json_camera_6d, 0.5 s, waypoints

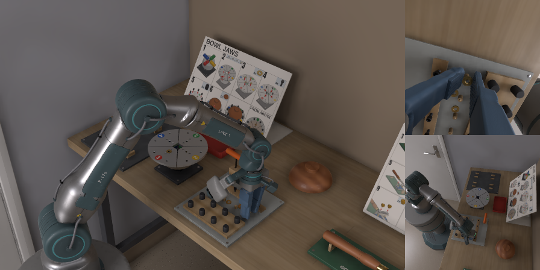R 134 237 1682, -5 84 54, -72 35 -61, 17. Base. Camera 1202, -1 -81 -59
{"arm": {"position": [0.134, 0.237, 1.682], "rotation": [0.697, 0.414, -0.585, -0.716, 0.348, -0.606], "gripper": 0.017}, "base": [0.000, 0.000, 0.000]}

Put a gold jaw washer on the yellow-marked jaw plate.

{"arm": {"position": [0.090, 0.168, 1.691], "rotation": [0.697, 0.414, -0.586, -0.715, 0.347, -0.607], "gripper": 0.013}, "base": [0.000, 0.000, 0.000]}
